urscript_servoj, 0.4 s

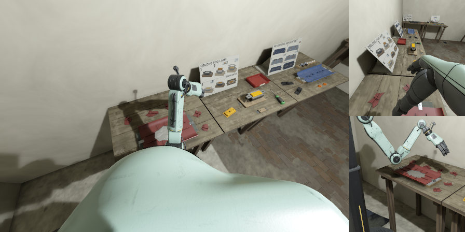R joints 21 24 119 -29 -107 72, 597 -282 287, 49 -1 -87, -16 -98 -8, 115, tips 19 -13 148, 27 125 149, 5 126 150, -16 126 145. Torso joints 743. Camera 97 -21 850, 52 -16 -84, -30 -96 0
servoj([0.3626, 0.4171, 2.0708, -0.4996, -1.8742, 1.2583])
rq_move(0)
set_thumb([0.019, -0.013, 0.148])
set_index([0.027, 0.125, 0.149])
set_middle([0.005, 0.126, 0.150])
set_ring([-0.016, 0.126, 0.145])
set_torso([0.743])

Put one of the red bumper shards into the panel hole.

servoj([0.3626, 0.4252, 2.0726, -0.5010, -1.8832, 1.2533])
set_torso([0.730])
